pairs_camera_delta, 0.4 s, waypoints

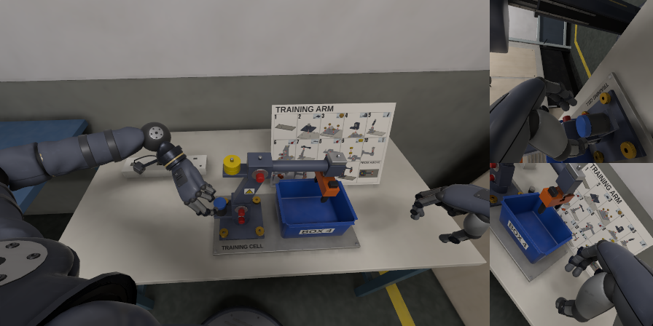R 390 129 429, 0 66 75, -43 -68 60, 41, tips 15 18 124, 23 75 125, 6 75 126, -10 40 66, -21 39 60. L -98 104 581, 58 44 69, -22 -73 65, 51, tips 15 -14 124, 24 -80 125, 7 -80 125, -10 -40 66, -21 -39 60. Base. Head 19 48. Camera 649, 0 -66 -75

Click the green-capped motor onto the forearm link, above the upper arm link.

R: position x=+0 y=+0 z=+0 grip=-1 thumb thumb_x=+1 thumb_y=+0 thumb_z=+0 middle middle_x=+0 middle_y=+0 middle_z=+0 ring ring_x=+0 ring_y=+0 ring_z=+1 little little_x=+0 little_y=+0 little_z=+0 | L: position x=-70 y=-27 z=+2 rotation rx=-3.6 ry=-19.6 rz=-11.2 index index_x=+0 index_y=+0 index_z=+1 middle middle_x=+0 middle_y=+0 middle_z=+0 ring ring_x=+0 ring_y=+0 ring_z=+0 little little_x=+0 little_y=+0 little_z=+0 | base forward=+0 left=+0 turn_left=+0.0 | head pan=-0.1 tilt=+0.0
